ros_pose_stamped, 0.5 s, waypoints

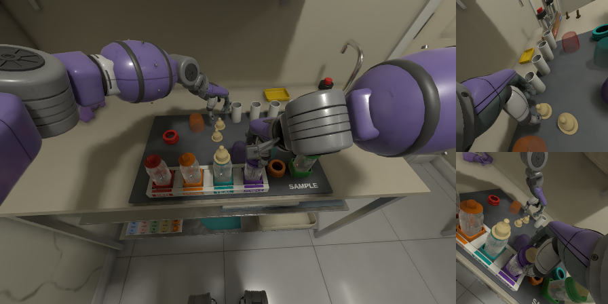R 417 -88 145, 0 0 -100, 98 18 0, 43, tips 14 18 124, 24 76 125, 6 77 125, -10 42 56. L 661 6 75, 1 0 -100, -66 75 0, 42, tips 15 -18 124, 24 -76 126, 7 -76 125, -10 -40 66. Base. Head -3 53. Camera 166 -4 488, 61 -3 -80, -5 -100 0
right_pose: {position: {x: 0.4166, y: -0.0884, z: 0.1446}, orientation: {x: -0.640, y: -0.768, z: 0.000, w: 0.002}}
right_gripper: {position: 0.0433}
right_thumb: {thumb_x: 0.0135, thumb_y: 0.0183, thumb_z: 0.1242}
right_index: {index_x: 0.0241, index_y: 0.0762, index_z: 0.1255}
right_middle: {middle_x: 0.0055, middle_y: 0.0771, middle_z: 0.1248}
right_ring: {ring_x: -0.0100, ring_y: 0.0425, ring_z: 0.0557}
left_pose: {position: {x: 0.6609, y: 0.0063, z: 0.0754}, orientation: {x: -0.354, y: 0.935, z: -0.001, w: 0.004}}
left_gripper: {position: 0.0423}
left_thumb: {thumb_x: 0.0149, thumb_y: -0.0183, thumb_z: 0.1243}
left_index: {index_x: 0.0236, index_y: -0.0757, index_z: 0.1257}
left_middle: {middle_x: 0.0067, middle_y: -0.0756, middle_z: 0.1253}
left_ring: {ring_x: -0.0100, ring_y: -0.0404, ring_z: 0.0658}
base: {forward: 0.0000, left: 0.0000, turn_left: 0.000}
head: {pan: -0.048, tilt: 0.920}

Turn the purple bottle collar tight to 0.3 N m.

right_pose: {position: {x: 0.4191, y: -0.0876, z: 0.1438}, orientation: {x: -0.924, y: -0.382, z: 0.001, w: -0.002}}
right_gripper: {position: 0.0279}
right_thumb: {thumb_x: 0.0185, thumb_y: 0.0483, thumb_z: 0.1162}
right_index: {index_x: 0.0221, index_y: 0.0603, index_z: 0.1224}
right_middle: {middle_x: 0.0054, middle_y: 0.0621, middle_z: 0.1208}
right_ring: {ring_x: -0.0100, ring_y: 0.0435, ring_z: 0.0557}
left_pose: {position: {x: 0.6612, y: 0.0063, z: 0.0751}, orientation: {x: -0.354, y: 0.935, z: 0.000, w: 0.004}}
left_gripper: {position: 0.0422}
left_thumb: {thumb_x: 0.0151, thumb_y: -0.0179, thumb_z: 0.1243}
left_index: {index_x: 0.0236, index_y: -0.0755, index_z: 0.1256}
left_ring: {ring_x: -0.0100, ring_y: -0.0406, ring_z: 0.0656}
